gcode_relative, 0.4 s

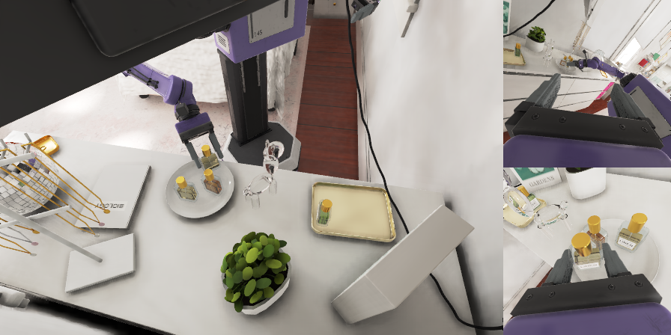R 464 -444 77, 82 -6 -57, -7 -100 0, 56. L 347 107 291, 9 -99 -7, -93 -11 35, 94. Camera 918 -541 619, -53 27 -80, 53 85 -7

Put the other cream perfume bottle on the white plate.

T1 G91 G1 X-10.2 Y-27.9 Z-12.6 A-0.1 B0.1 C-11.0 S43.6
